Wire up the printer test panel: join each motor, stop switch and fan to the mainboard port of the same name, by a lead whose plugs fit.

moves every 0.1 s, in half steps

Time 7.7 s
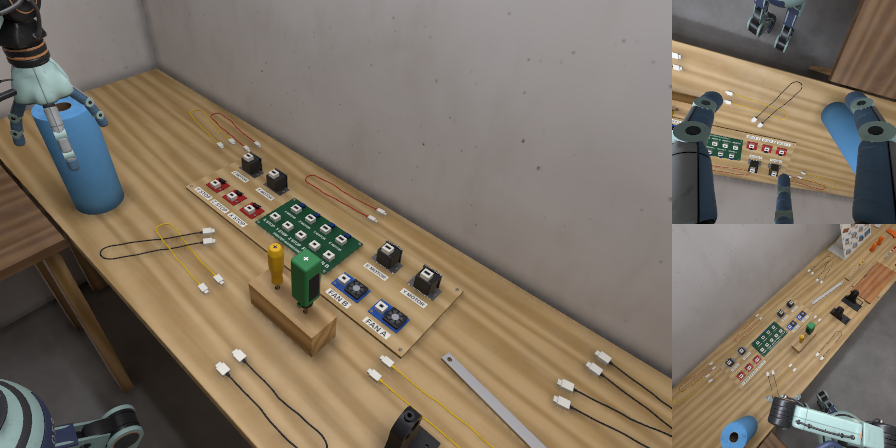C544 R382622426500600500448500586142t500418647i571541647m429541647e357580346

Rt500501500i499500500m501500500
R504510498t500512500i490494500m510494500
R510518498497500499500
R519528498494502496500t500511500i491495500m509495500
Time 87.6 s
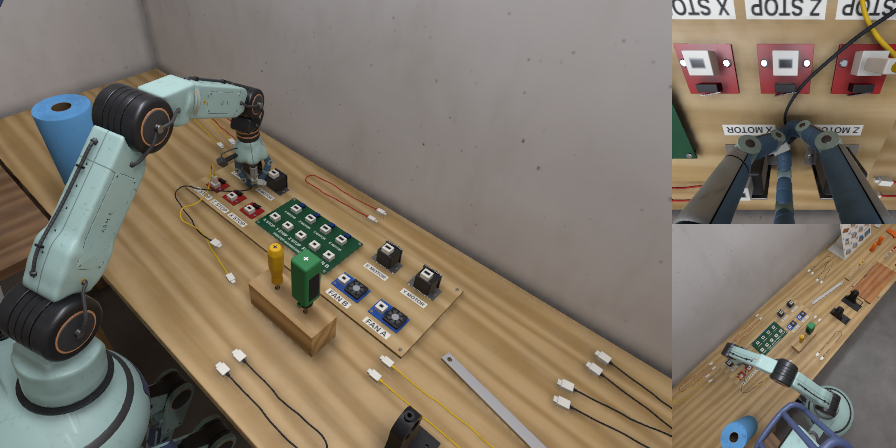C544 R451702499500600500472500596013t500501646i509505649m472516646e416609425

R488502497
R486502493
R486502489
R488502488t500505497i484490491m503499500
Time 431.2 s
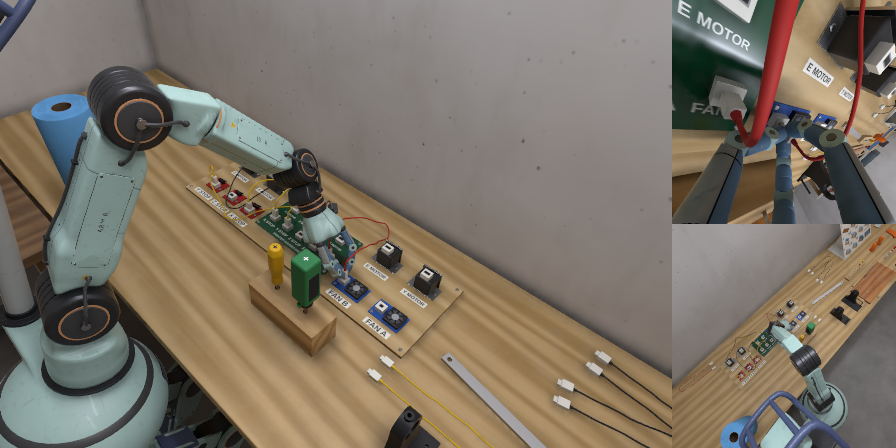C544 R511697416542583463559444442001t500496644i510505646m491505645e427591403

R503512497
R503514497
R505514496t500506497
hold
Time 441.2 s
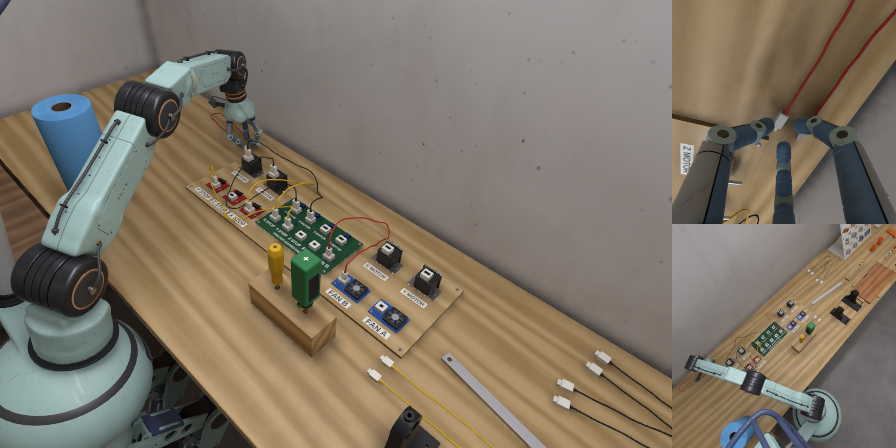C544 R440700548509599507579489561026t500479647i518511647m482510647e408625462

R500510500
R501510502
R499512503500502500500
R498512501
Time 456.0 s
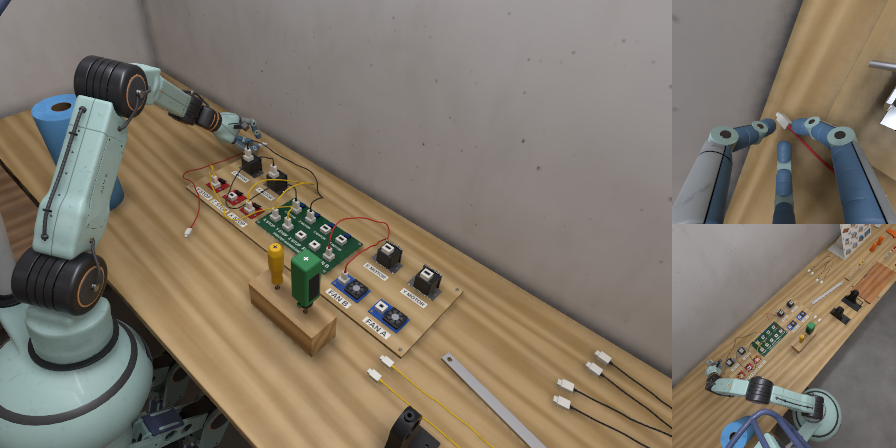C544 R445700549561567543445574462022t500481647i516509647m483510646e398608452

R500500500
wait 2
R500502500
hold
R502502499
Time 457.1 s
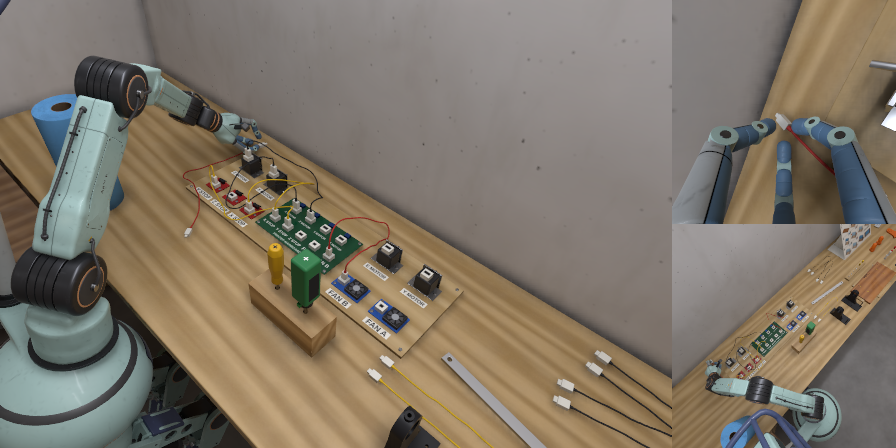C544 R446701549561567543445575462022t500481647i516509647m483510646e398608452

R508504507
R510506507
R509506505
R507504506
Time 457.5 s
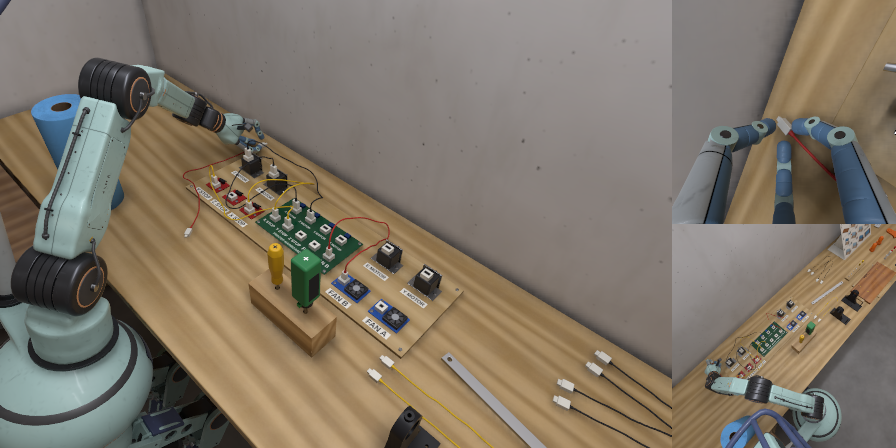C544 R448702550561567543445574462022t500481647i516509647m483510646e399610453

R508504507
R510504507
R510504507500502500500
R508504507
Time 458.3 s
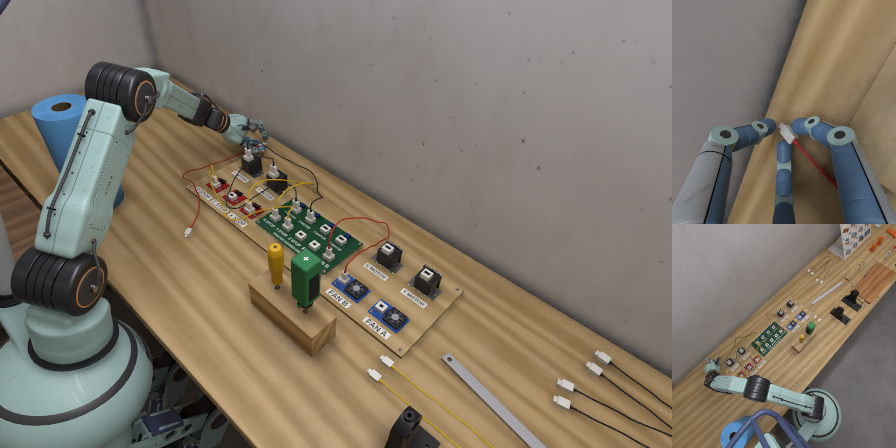C544 R450704553562567542445574463022t500481647i516509647m483509646e400613455

R500500500
hold
Ri501502500
Ri501501500
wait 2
Rt500506499i496498500m503498500
R500502500
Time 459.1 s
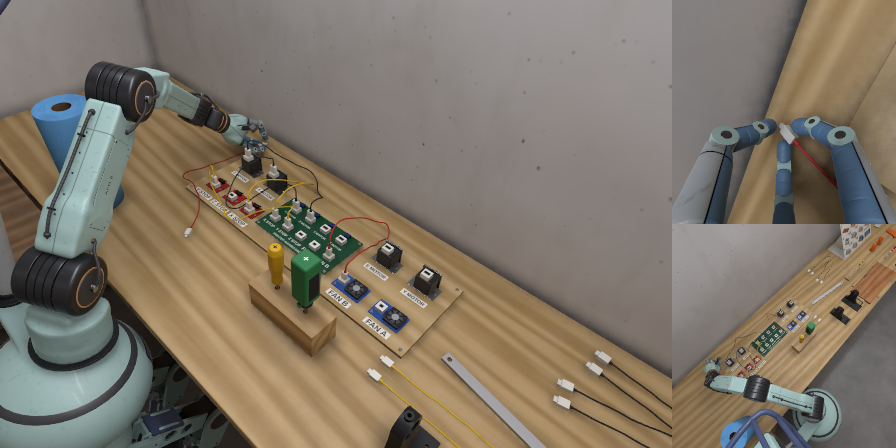C544 R450704552561567542445574463019t500483647i516509646m484509646e400612455

R500504500t500506500m504498500
R500504500t500504500i496498500m504498500
R500504500t500504500i496498500m504498500
R501504502t500505500i500501500m500501500
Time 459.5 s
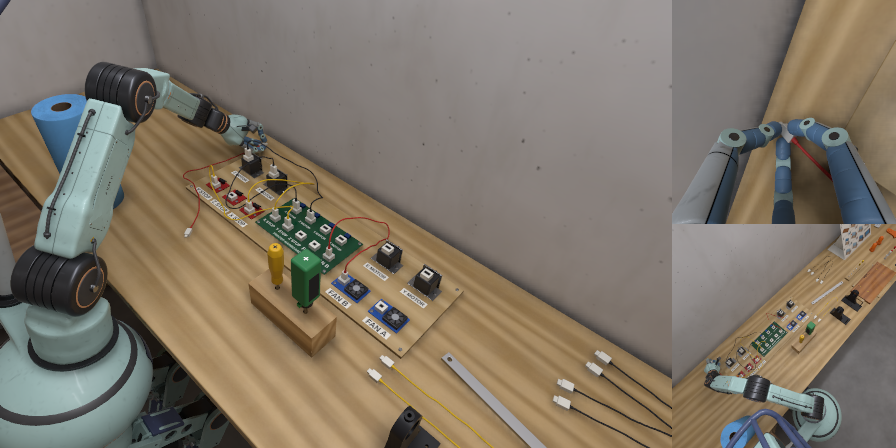C544 R450704552561567542445574463010t500489646i513506647m487506647e400613455

R501506502t500504500
Rt500504500
R500506500t500503500i499502500m500502500
R500508500t500503498i494499498m506499498
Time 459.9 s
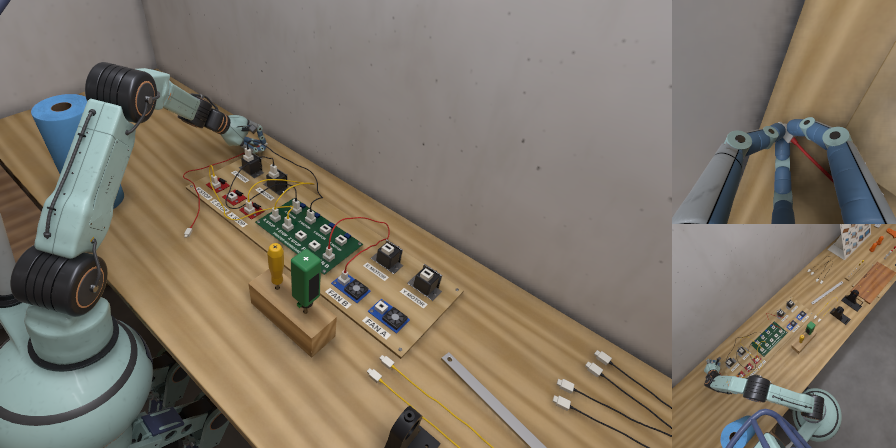C544 R450705552562567542445575463007t500493647i513505646m487505646e400613456

Rt500509494i486494493m514494493
R501508502t500514490i479491487m521491487
Rt500514491
R500506500i480492488
Rt500512493
hold
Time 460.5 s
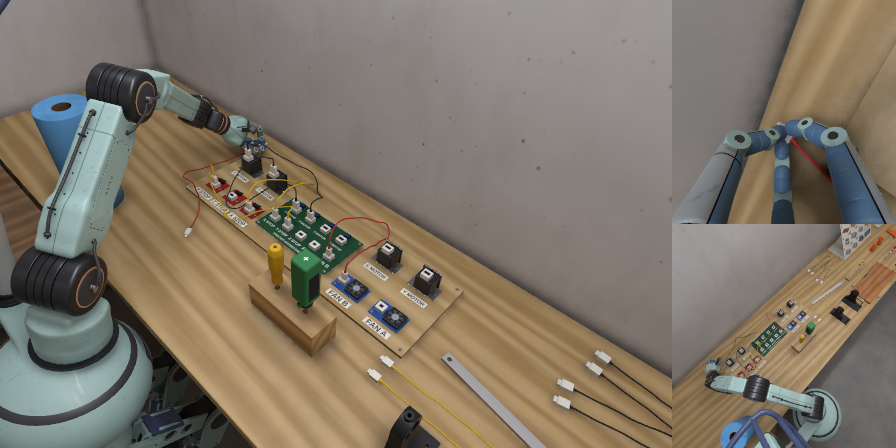C544 R450705553562566542445575463003t500495644i511503645m489504645e400613456

hold
R500500500
R500494500
R500486500
R500480500t500510494i479492487m520492488
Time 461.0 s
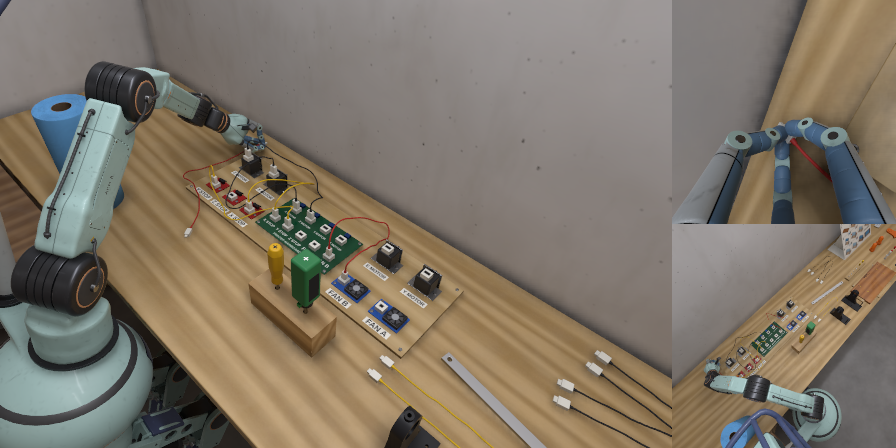C544 R450703553562567542445575463002t500497644i511503645m489504645e400612455

R500486500
hold
R500500500
hold
Rt500514491i474490482m525490483
R500506500t500525480i462483464m537482465
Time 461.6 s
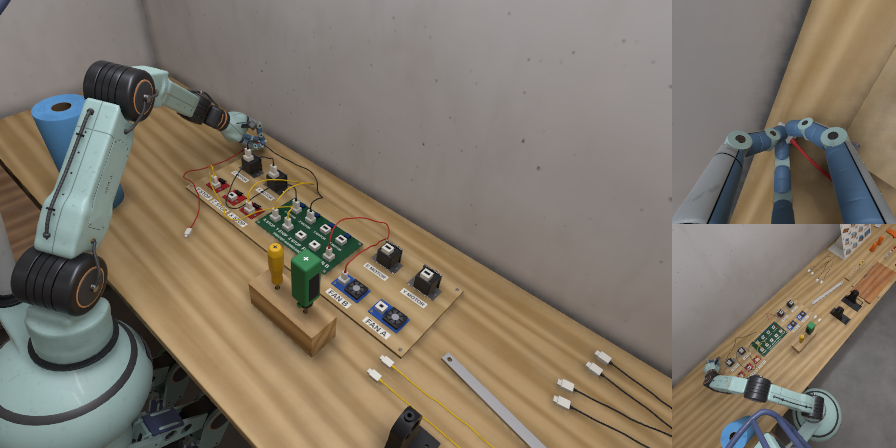C544 R450702553561567542445574463002t500497644i511503645m489504645e400612454

R500510500t500531473i457479452m542479453
R500512500i457479451m542479452
R500512500t500520484i465483466m535484467
Rt500487511i485503492m515503493
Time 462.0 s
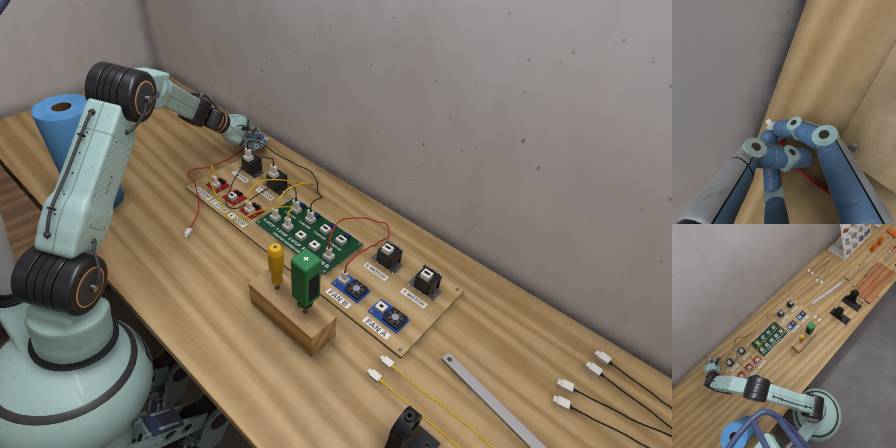C544 R450704552561567542445574463021t500525620i494493634m510481622e400613455

R500498500t500468523i521514512m475524523
R500494500t500463523i522515512m472525523
R500494500t500464519i518512508
Rt500474512m491512505
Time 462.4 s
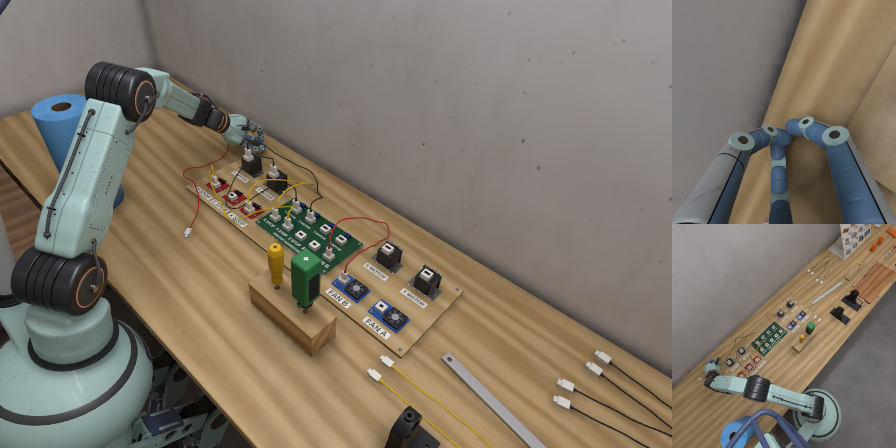C544 R450704553561567542445574463008t500494642i514506646m485502645e400612455

R500498500t500487505m498507502
hold
Rt500497500
Ri500501500
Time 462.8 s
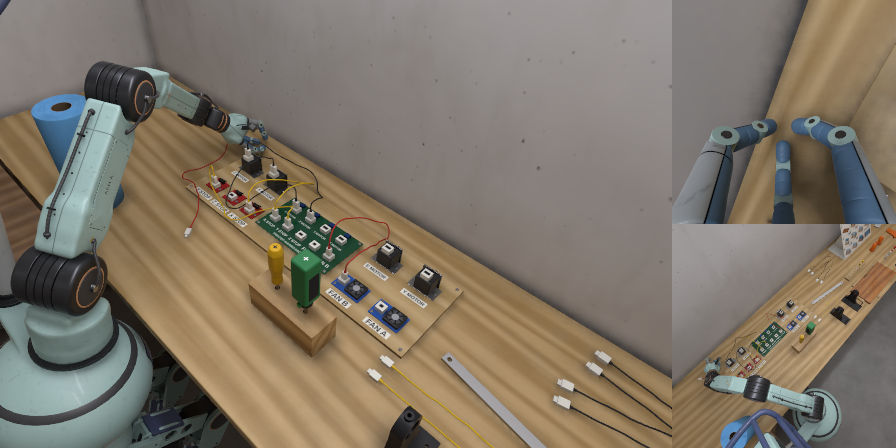C544 R450703553561567542445574463021t500482647i517509646m483509646e400612455

Rm500501500
hold
hold
hold
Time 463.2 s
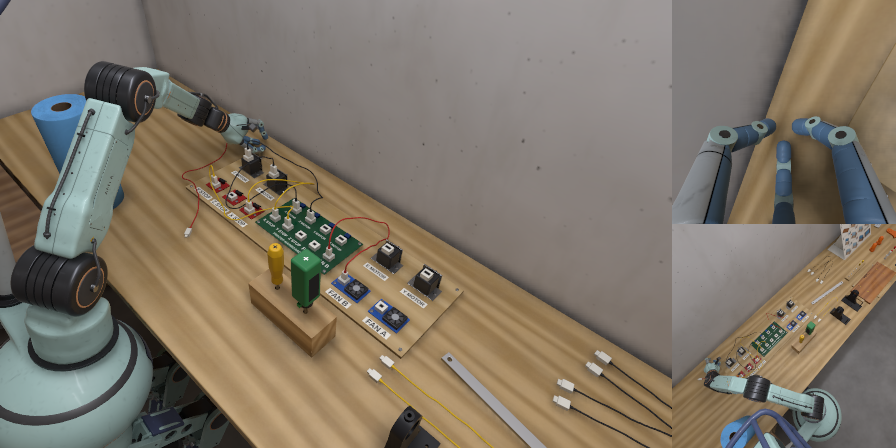C544 R450703553561567542445574463022t500481646i517510646m483510646e400612455

hold
hold
hold
hold
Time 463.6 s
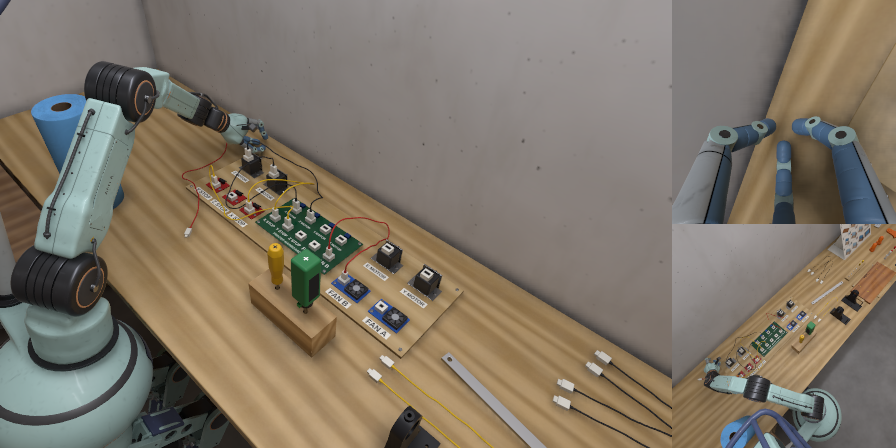C544 R450703553561567542445574463022t500481646i517510646m483510646e400612455

hold
R500486500503504503500
R500476500506508508500
R498478501511514515500
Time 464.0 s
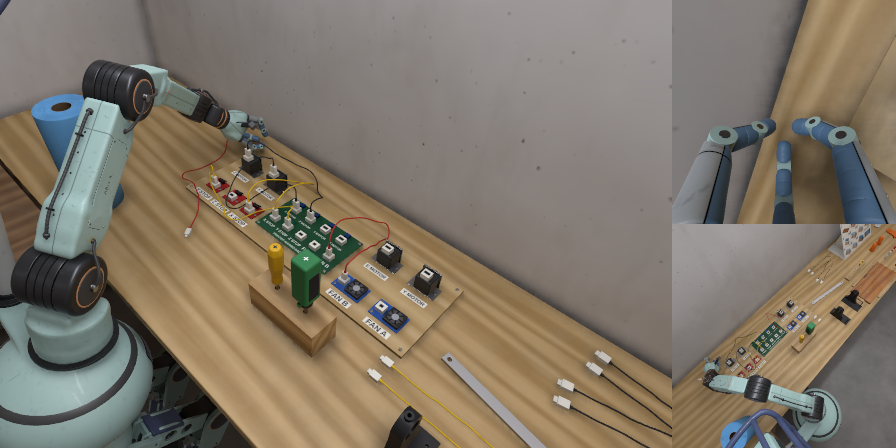C544 R450700552560568542440573467022t500481646i517510646m483510646e400611454

R498488501517522518500
R498492501521526521500
R496492502519526522500
R496492502519524522500
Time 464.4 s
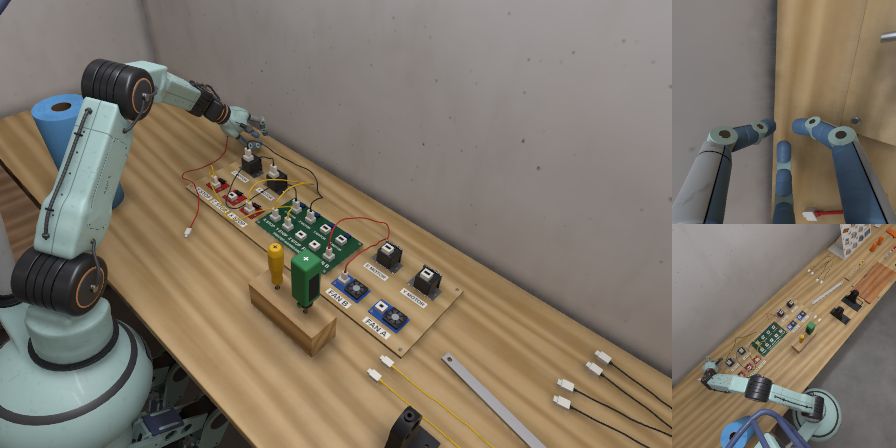C544 R449698553557571540425565490022t500481646i517510646m483510646e400610453

R496494502519524522500
R496494502519526522500
R495494503517526523500
R494494501517526523500
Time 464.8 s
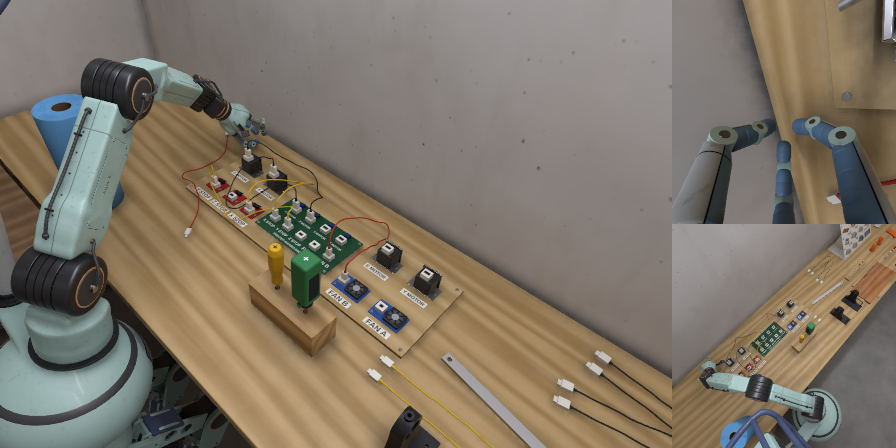C544 R448697553553575540416552514022t500481646i517510646m483510646e400610452

R494494501517526523500
R494494501517526523500
R495496503517526523500
R495496503517526523500
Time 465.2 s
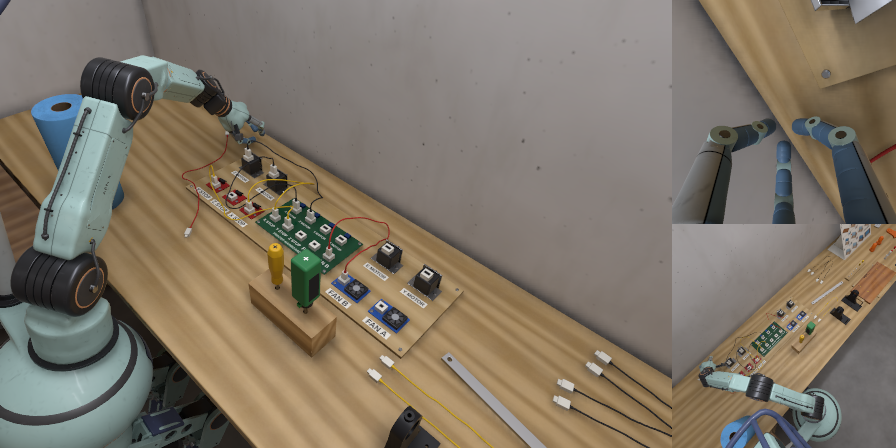C544 R447696553547578540413534537022t500481646i517510646m483510646e401609452

R494496501517526523500
R494494501515528524500
R494496501515526524500
R495496503515526524500
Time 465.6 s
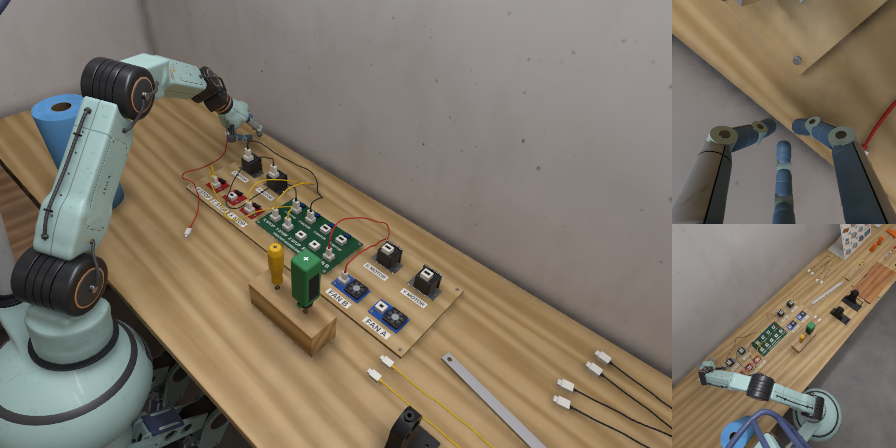C544 R445695554541581541419513557022t500481646i517510646m483510646e401608451

R494496501515528524500
R494496501515528522500
R494496501513526523500
R492496502514526525500
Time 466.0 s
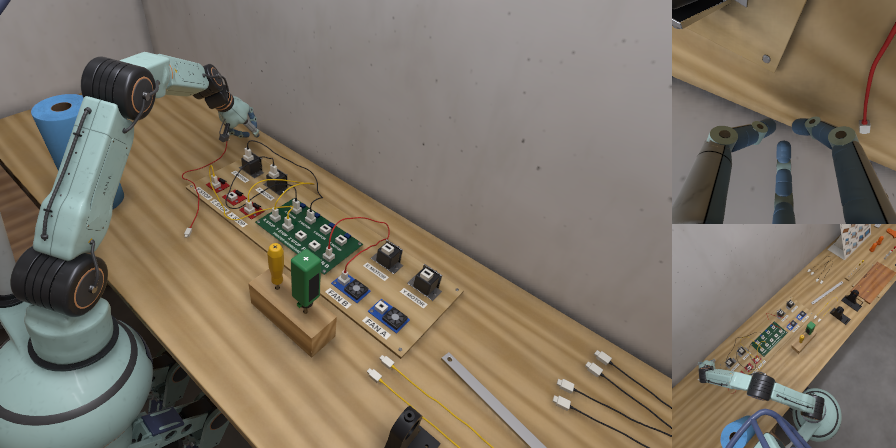C544 R444695554535584541432493573022t500481646i517510646m483510646e402608450

R492498502514526525500
R494498501514528525500
R495498503513528523500
R495496503514528525500
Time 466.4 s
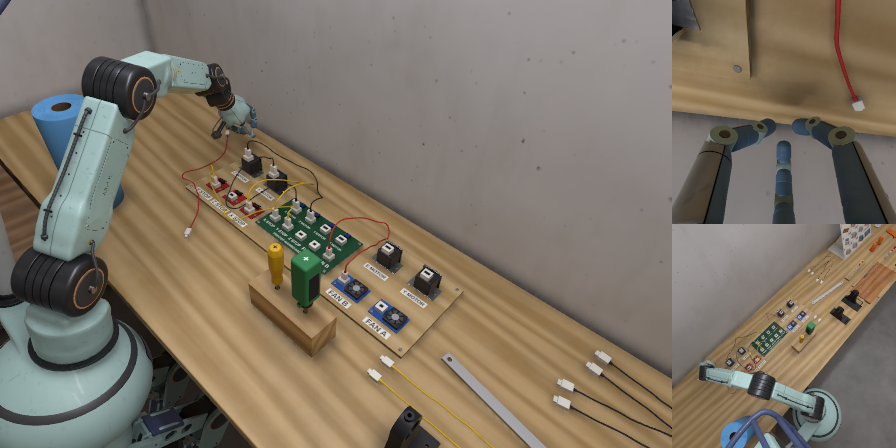C544 R442694554529585543451475584022t500481646i517510646m483510646e403608449

R494498501512526525500
R494498501512528525500
R492498502511528524500
R492498502511526524500
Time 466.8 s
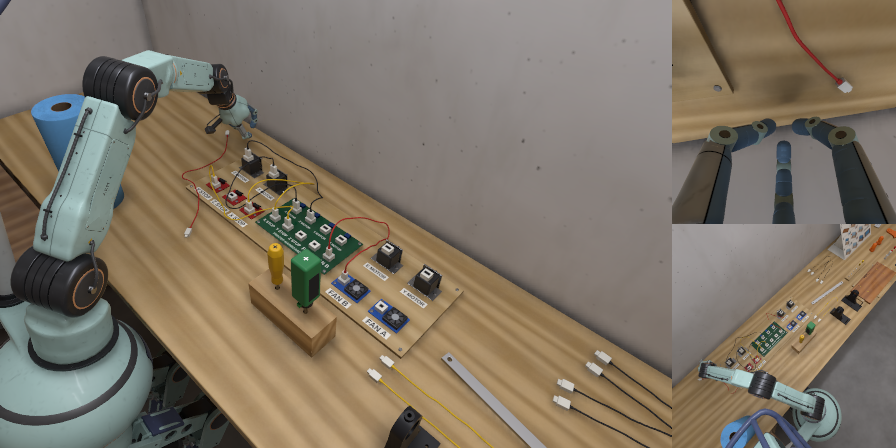C544 R440694555523586545476460589022t500481646i517510646m483510646e404607449

R494498501510526526500
R495498503510528526500
R495498503509528524500
R492498502509528524500
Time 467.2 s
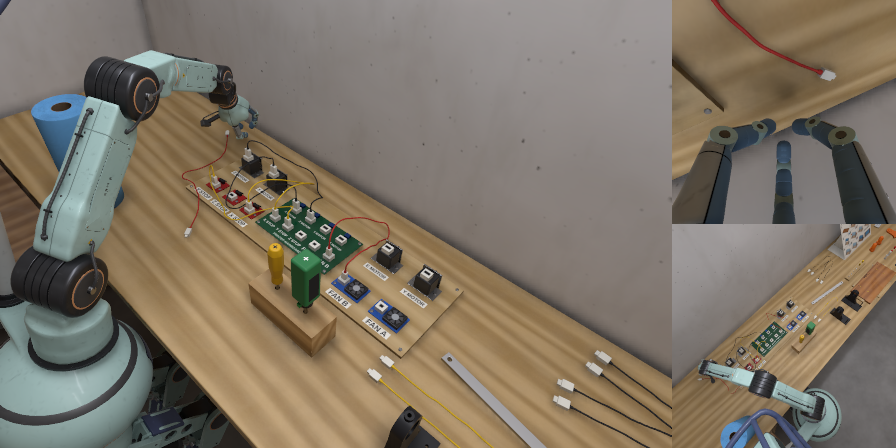C544 R439693555516587547503452588022t500481646i517510646m483510646e405607448

R492498502510528526500
R494498501507528525500
R494498501507528525500
R492498502508528527500
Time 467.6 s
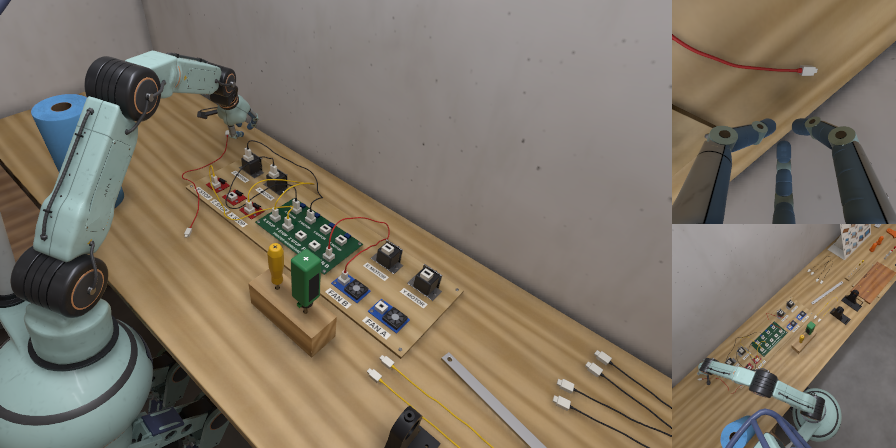C544 R437693555509586550531450581022t500481646i517510646m483510646e405607447

R494498501508526527500
R494498501506526526500
R494498501506528526500
R492498502506528526500
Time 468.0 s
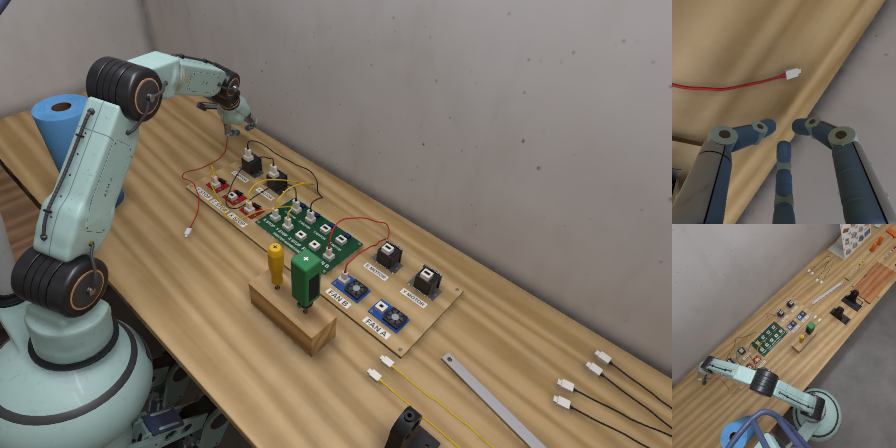C544 R435692556503585552557455569022t500481646i517510646m483510646e406606447

R492498502506526526500
R492500502506526526500
R495500503505528529500
R494498501504528527500
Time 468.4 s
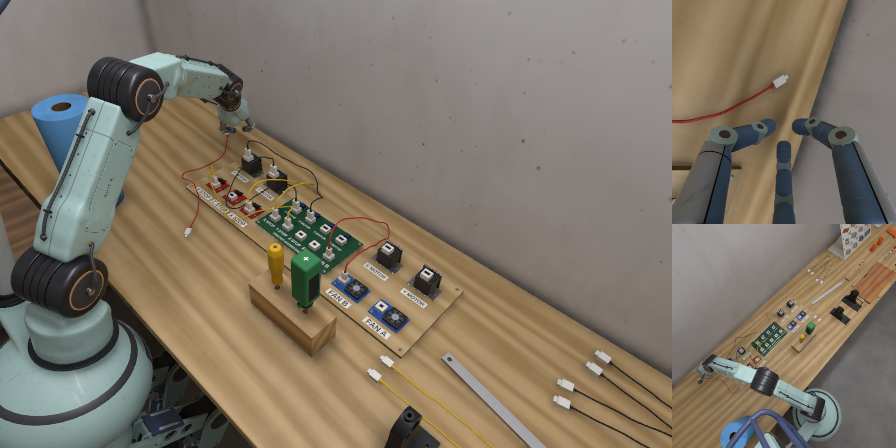C544 R433692556497583555578467554022t500481646i517510646m483510646e407606446

R494500501504526527500
R492500502504526527500
R493500503504528527500
R492498502504526527500
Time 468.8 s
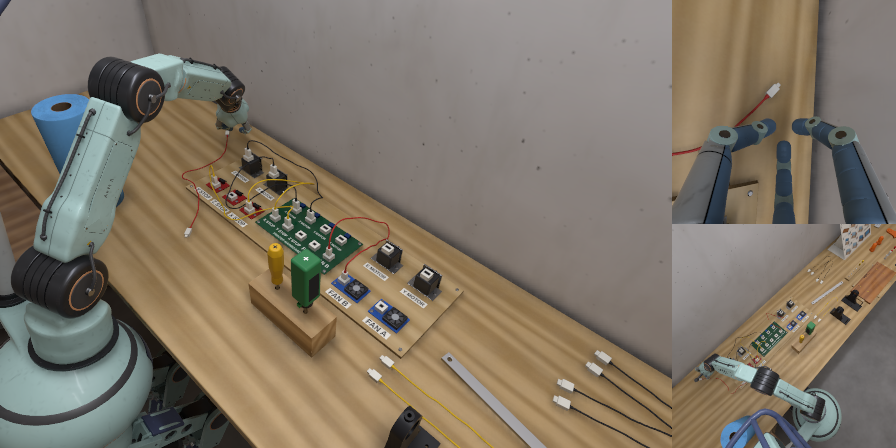C544 R432692557492581558592483536022t500481646i517510646m483510646e408606446

R492500502503526530500
R494500501503526530500
R494502501502526528500
R494500501502526528500
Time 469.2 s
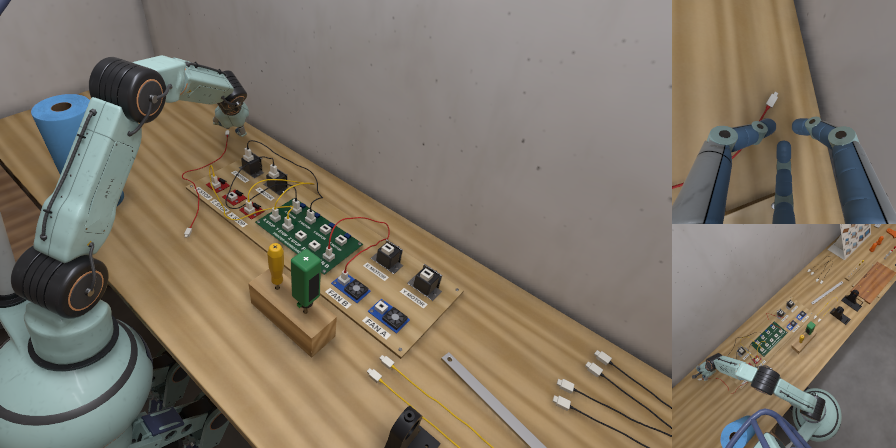C544 R430692557487578562599503517022t500481646i517510646m483510646e408606445

R493500503500526529500
R493502503500526529500
R492502502500526529500
R492502502500526529500
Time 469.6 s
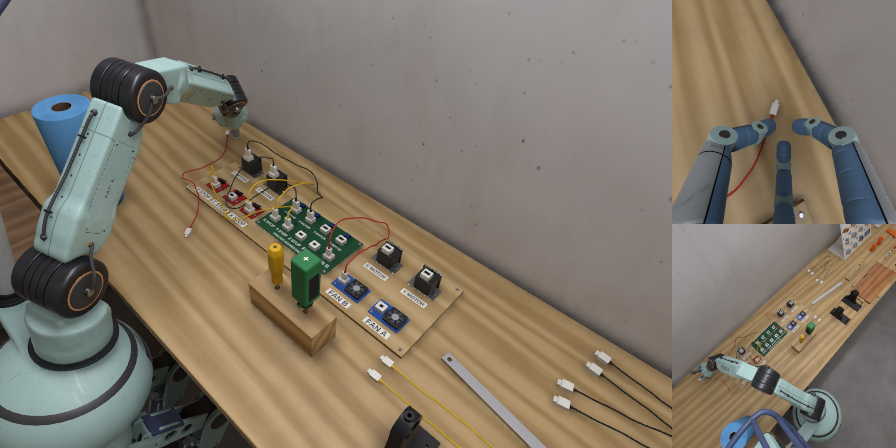C544 R428692558483575564597525497022t500481646i517510646m483510646e409606445

R495502503501524526500
R496502502501514517500
hold
hold
hold
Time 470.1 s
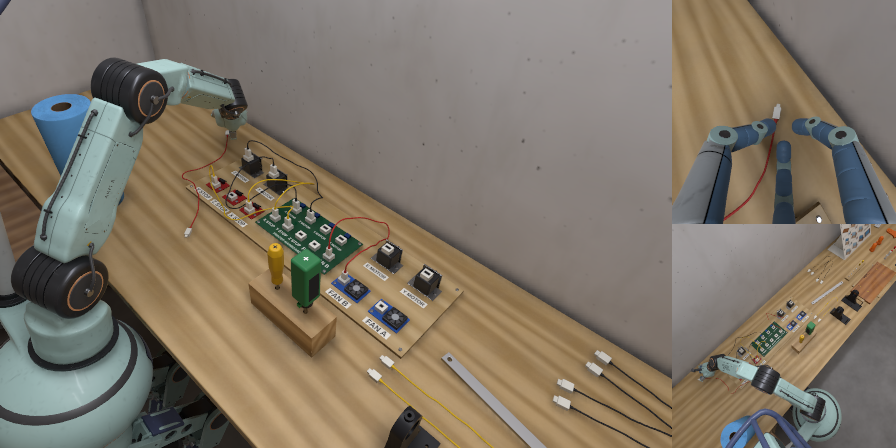C544 R427692558481572566593535488022t500481646i517510646m483510646e409606445

R496500502499512512500
R495502503498522525500
R492504502498524529500
R494504501498524529500
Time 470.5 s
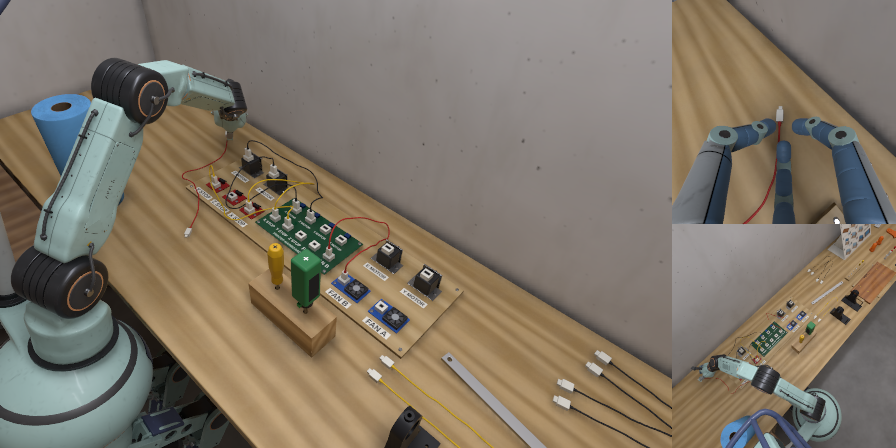C544 R426692558479570568585547477022t500481646i517510646m483510646e409606445

R495504503498526529500
R495504503498526529500
R495506503498524529500
R495506503498524529500
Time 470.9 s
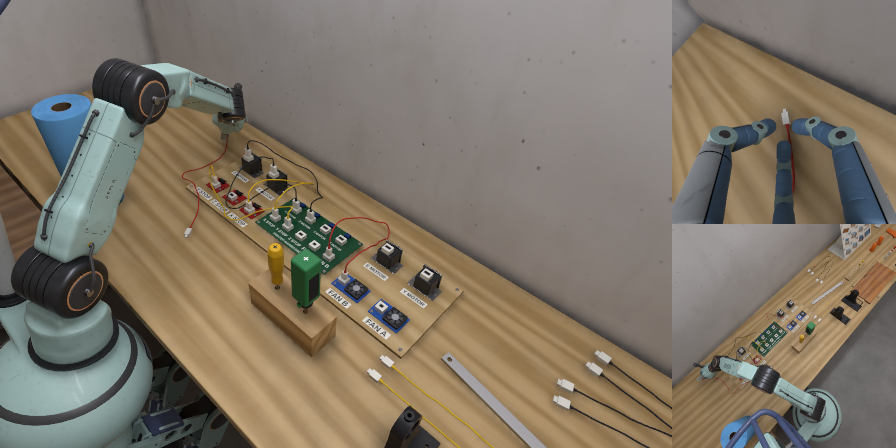C544 R425693559477567571566564461022t500481646i517510646m483510646e410607445

R495506503498524529500
R496506502497524528500
R496506502496524529500
R497506503496524530500
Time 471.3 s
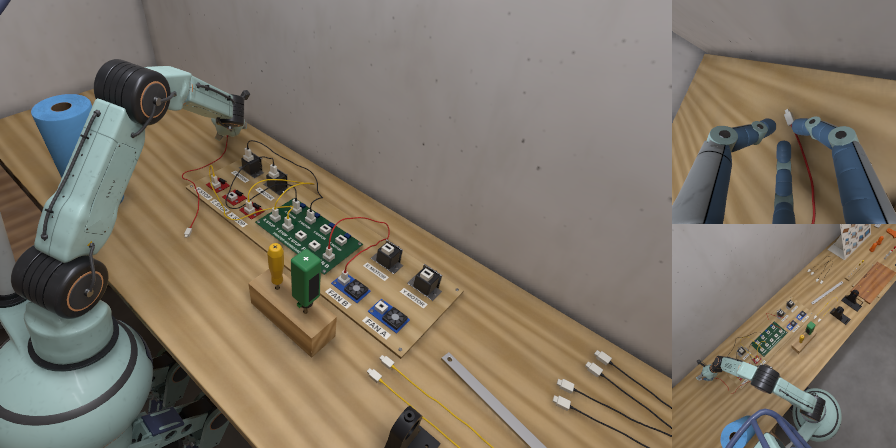C544 R424695559477564574543575449022t500481646i517510646m483510646e410607446

R497508503498524529500
R497512503497524528500
R495522504498516519500
R495532509500506509500
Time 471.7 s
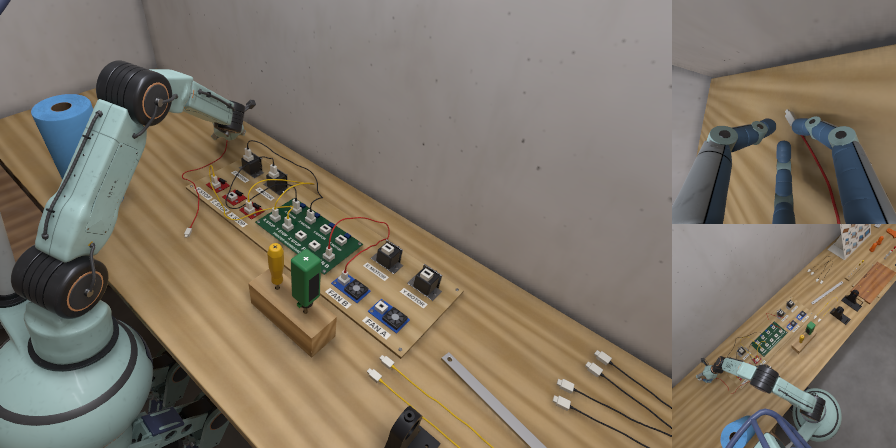C544 R423697560477561576519580442022t500481646i517510646m483510646e410609447

R497526508
R499510503500500500500
hold
hold
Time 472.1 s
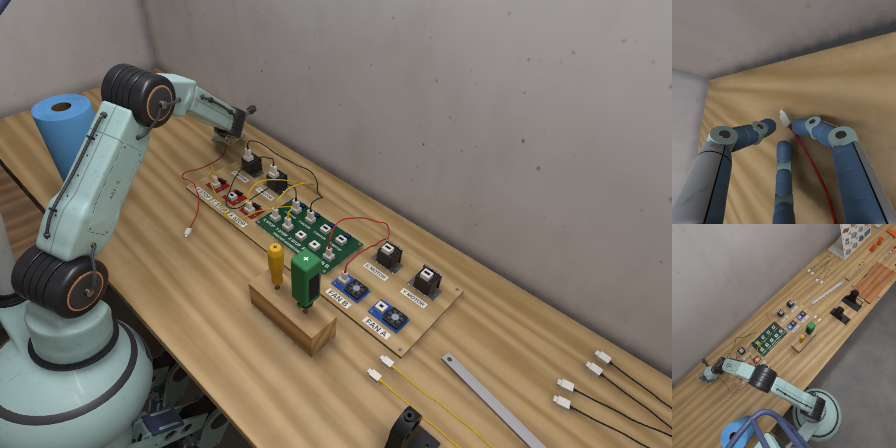C544 R423701561477560576517580442022t500481646i517510646m483510646e411611449

hold
hold
R500502504500502500500
R498504510
R496506511500502500500
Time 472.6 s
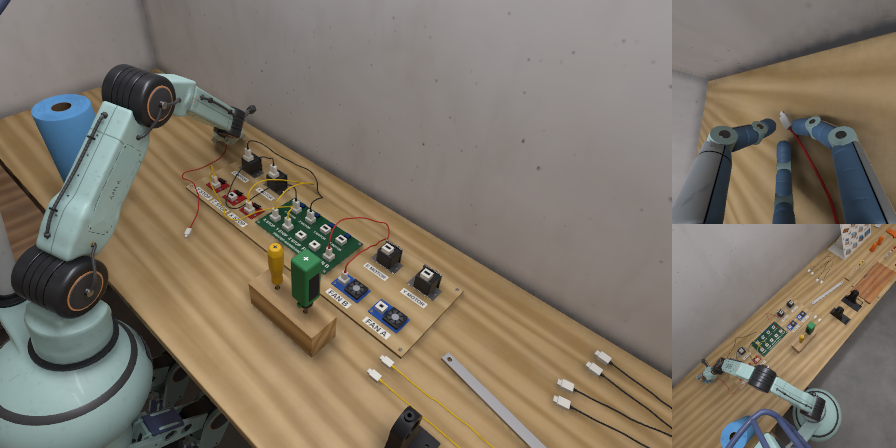C544 R423701562477560576517580442022t500481646i517510646m483510646e411611449

R496504511500502500500
R496502511500502500500
R498502510500504500500
R498504510
